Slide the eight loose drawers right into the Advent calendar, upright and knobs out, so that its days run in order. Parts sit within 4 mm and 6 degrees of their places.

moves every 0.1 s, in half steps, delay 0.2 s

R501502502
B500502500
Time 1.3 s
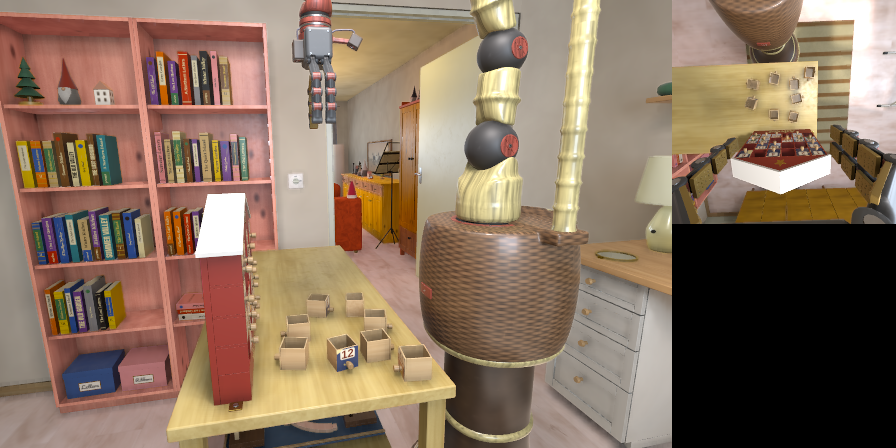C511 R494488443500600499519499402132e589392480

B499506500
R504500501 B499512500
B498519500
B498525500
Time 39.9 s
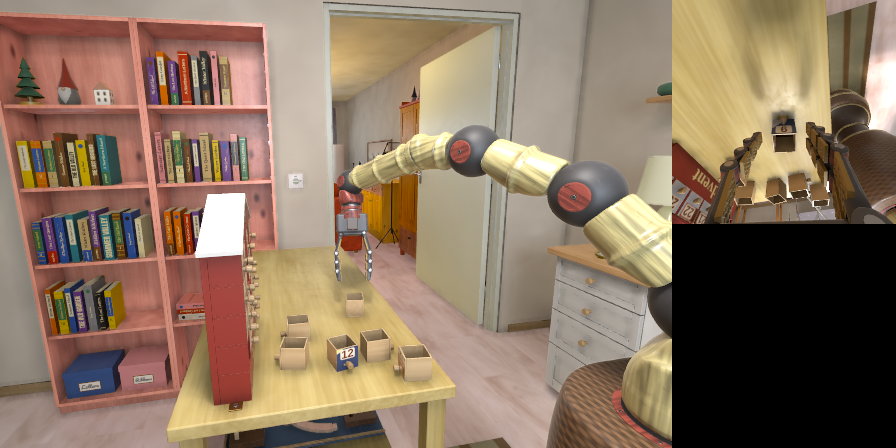C511 R514590502499594466600500498070e578503445

R501544478
R502538482500498500500
R502532484
R502522490
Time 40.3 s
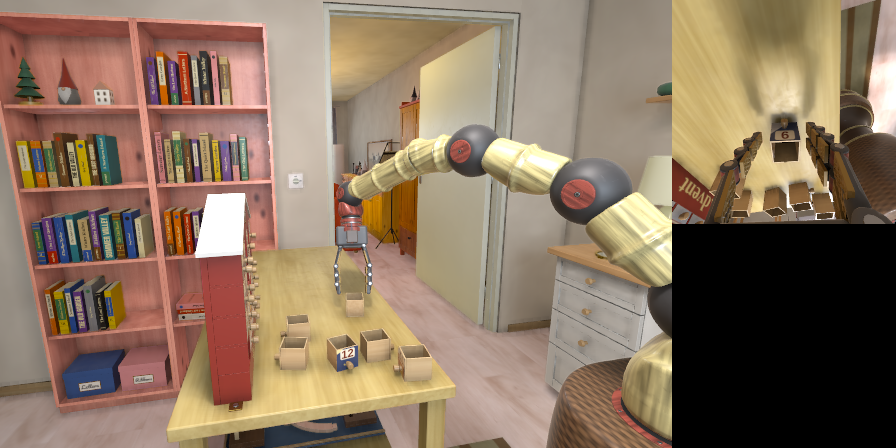C511 R514599498499594466600500499070e577503443

R502512492
hold
hold
R502500499
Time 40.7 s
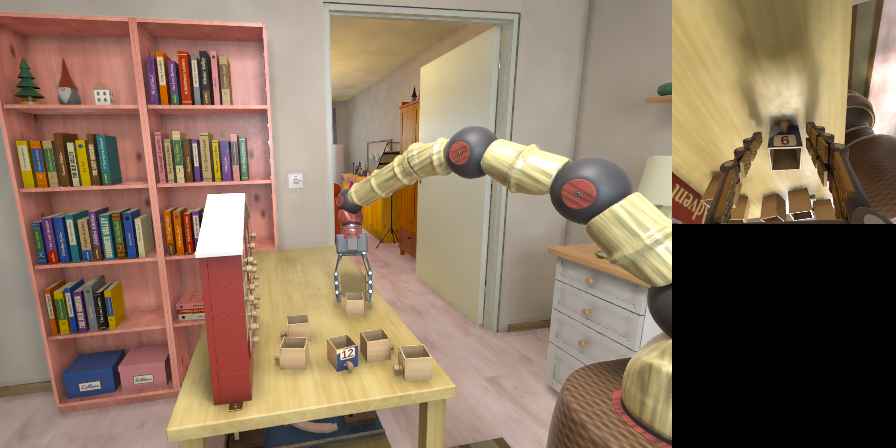C511 R514603497500594466600500500070e577504443

hold
R502502499500500500472
hold
hold
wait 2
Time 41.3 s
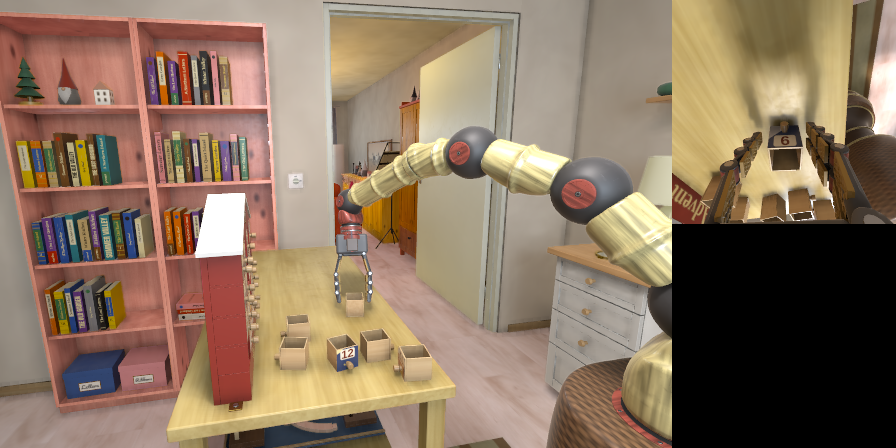C511 R514603497500594466600500500070e577504443

hold
hold
hold
hold
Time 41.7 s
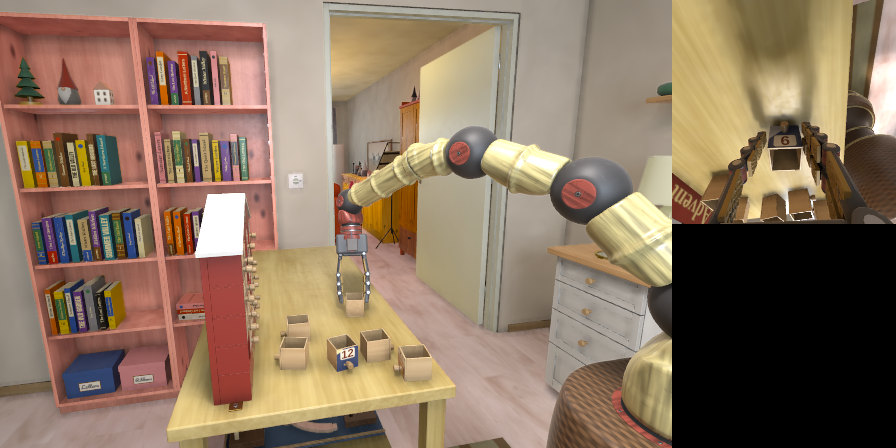C511 R514603497500594466600500500052e577504443

hold
R502498499
R500486498500500500504
R498468493500502500500
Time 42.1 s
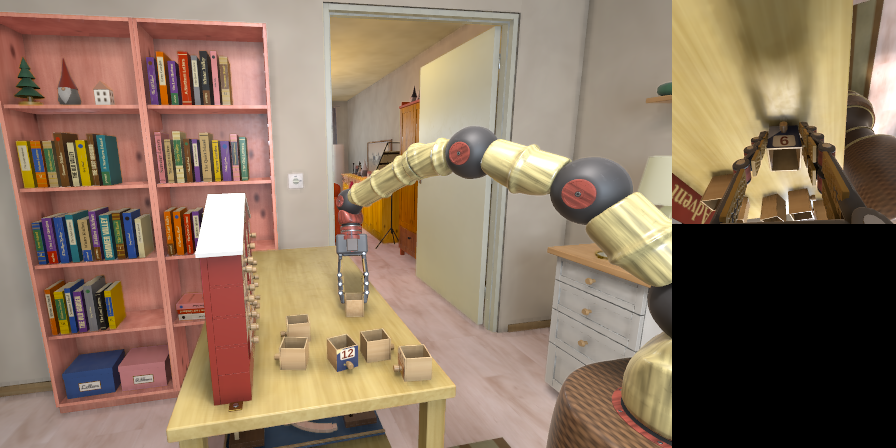C511 R514603497500594466600500500049e577504443

R488446474500508500500
R477432451498516500500
R463432431496532501500
R455440421493550502500
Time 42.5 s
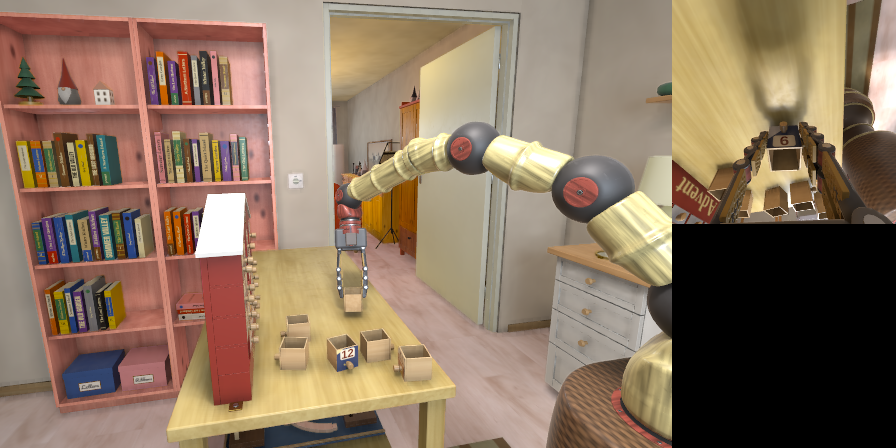C511 R512597495499594466600500497049e577501441

R453446416491562504500
R453448416491566504500
R453448416493566504500
R453448416492566506500
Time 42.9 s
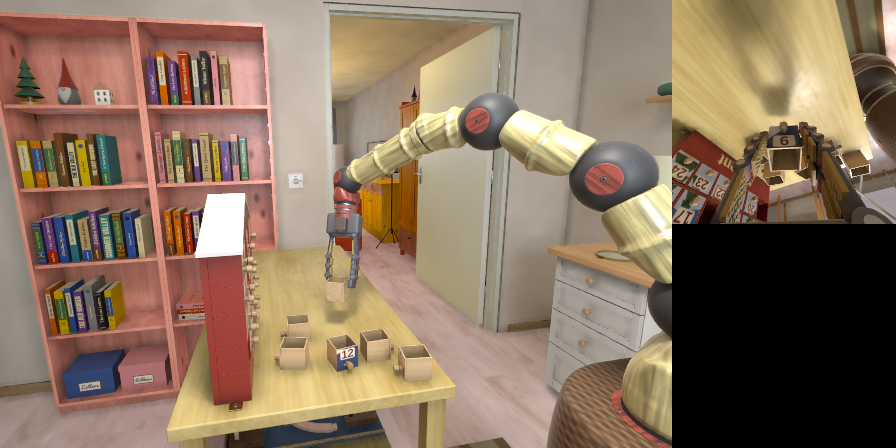C511 R503583479487593465593500464049e581488430

R453448416494566507500
R452450418494564507500
R450448418496558507500
R450450420496550507500
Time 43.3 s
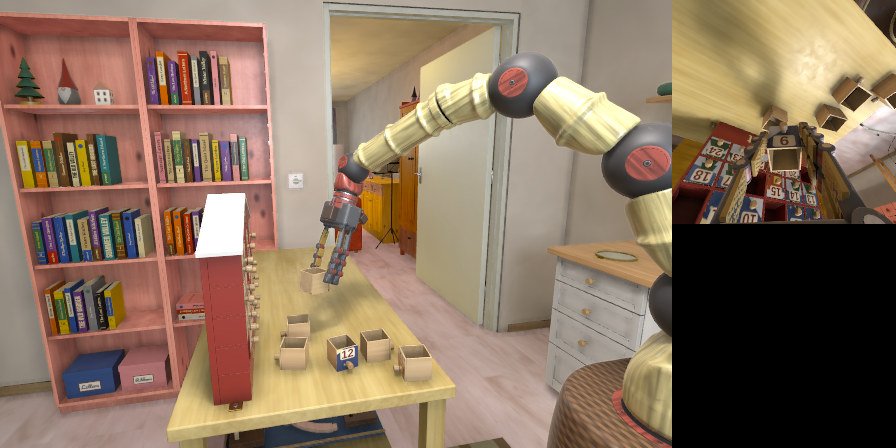C511 R492572461467590472566500424049e588474414

R451458432499532506500
R457470450499514504500
R466486469
R477494484
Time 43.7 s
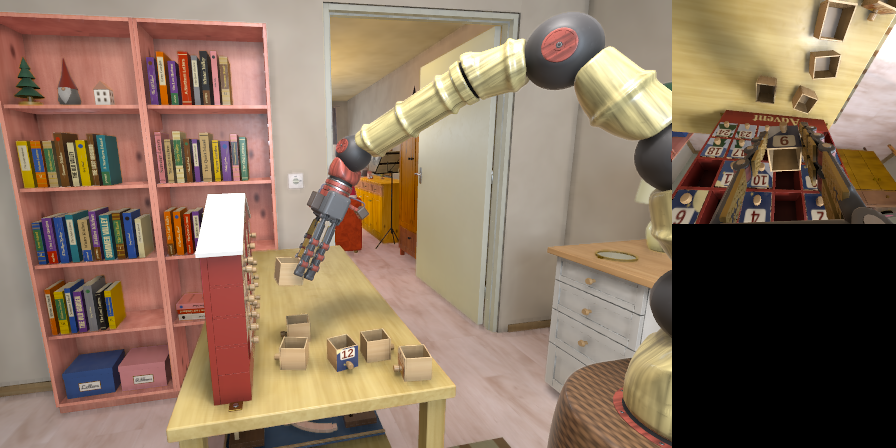C511 R481562444455588484535501406049e593466400

R487496493
R495496497
hold
hold
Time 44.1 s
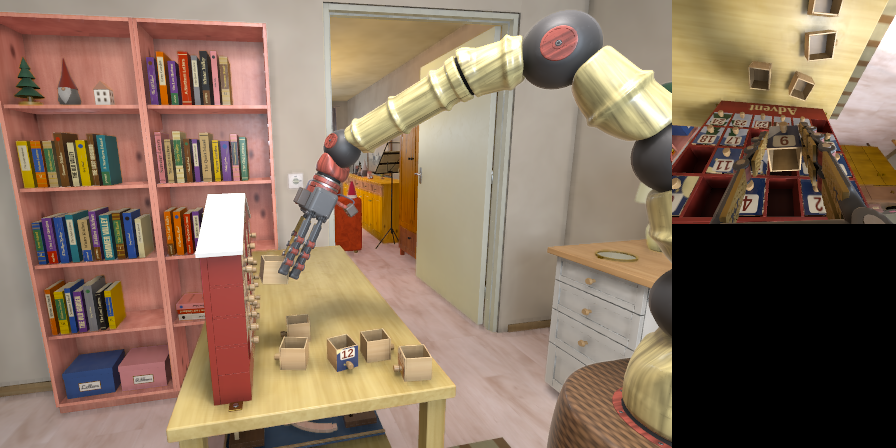C511 R475560440455588484533500406049e591466399

R502502499
hold
hold
hold
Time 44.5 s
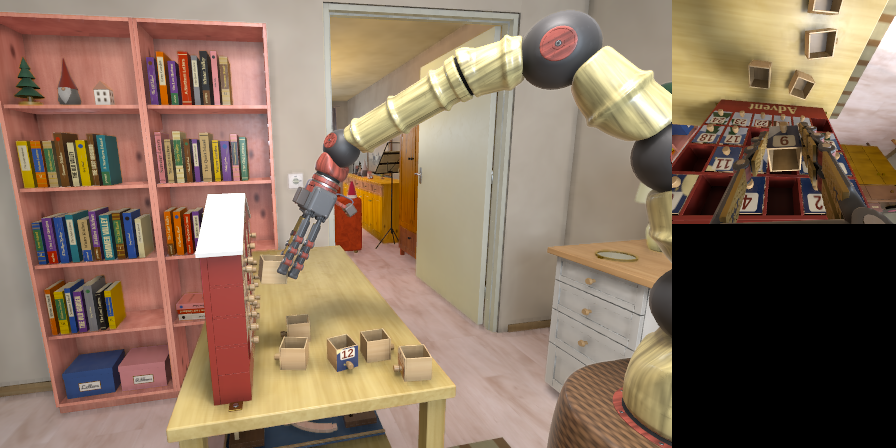C511 R475560440454588484533500406049e591466399

R499500498
R493502496
R487506495
R485506492
R487504493500500500500
